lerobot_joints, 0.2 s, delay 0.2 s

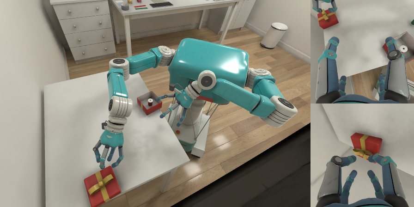R joints 103 54 -67 67 -112 67 122, 764 -265 846, 69 0 -73, -9 99 -8, 42, tips 0 -28 123, 28 0 123, 0 28 123, -28 0 123. L joints 116 31 -63 99 -102 70 -10, 477 -119 874, 39 -52 -76, -41 -84 37, 126, tips 0 73 123, 73 0 123, 0 -73 123, -73 0 123. Torso joints 159. Camera 903 -53 1432, -62 -19 -77, -35 94 5
{"right_j1.pos": 103.2, "right_j2.pos": 53.7, "right_j3.pos": -66.7, "right_j4.pos": 66.9, "right_j5.pos": -111.9, "right_j6.pos": 66.6, "right_j7.pos": 122.5, "right_grip.pos": 33, "right_thumb_x.pos": 0.0, "right_thumb_y.pos": -27.6, "right_thumb_z.pos": 123.1, "right_index_x.pos": 27.5, "right_index_y.pos": 0.0, "right_index_z.pos": 122.9, "right_middle_x.pos": 0.0, "right_middle_y.pos": 27.9, "right_middle_z.pos": 123.2, "right_ring_x.pos": -27.6, "right_ring_y.pos": 0.0, "right_ring_z.pos": 123.1, "left_j1.pos": 116.1, "left_j2.pos": 30.8, "left_j3.pos": -63.3, "left_j4.pos": 99.2, "left_j5.pos": -101.6, "left_j6.pos": 70.1, "left_j7.pos": -9.9, "left_grip.pos": 100, "left_thumb_x.pos": 0.0, "left_thumb_y.pos": 72.7, "left_thumb_z.pos": 123.1, "left_index_x.pos": 72.8, "left_index_y.pos": 0.0, "left_index_z.pos": 123.1, "left_middle_x.pos": 0.0, "left_middle_y.pos": -72.8, "left_middle_z.pos": 123.1, "left_ring_x.pos": -72.8, "left_ring_y.pos": 0.0, "left_ring_z.pos": 123.1, "t1.pos": 159.2}

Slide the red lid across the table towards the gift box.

{"right_j1.pos": 103.2, "right_j2.pos": 52.0, "right_j3.pos": -66.8, "right_j4.pos": 63.6, "right_j5.pos": -111.8, "right_j6.pos": 65.7, "right_j7.pos": 120.9, "right_grip.pos": 31, "right_thumb_x.pos": 0.0, "right_thumb_y.pos": -25.6, "right_thumb_z.pos": 122.1, "right_index_x.pos": 25.5, "right_index_y.pos": 0.0, "right_index_z.pos": 121.9, "right_middle_x.pos": 0.0, "right_middle_y.pos": 24.9, "right_middle_z.pos": 122.2, "right_ring_x.pos": -24.6, "right_ring_y.pos": 0.0, "right_ring_z.pos": 122.1, "left_j1.pos": 116.1, "left_j2.pos": 30.9, "left_j3.pos": -63.2, "left_j4.pos": 99.1, "left_j5.pos": -101.5, "left_j6.pos": 70.2, "left_j7.pos": -10.0, "left_grip.pos": 100, "left_thumb_x.pos": 0.0, "left_thumb_y.pos": 72.7, "left_thumb_z.pos": 123.1, "left_index_x.pos": 72.8, "left_index_y.pos": 0.0, "left_index_z.pos": 123.1, "left_middle_x.pos": 0.0, "left_middle_y.pos": -72.8, "left_middle_z.pos": 123.1, "left_ring_x.pos": -72.8, "left_ring_y.pos": 0.0, "left_ring_z.pos": 123.1, "t1.pos": 159.2}
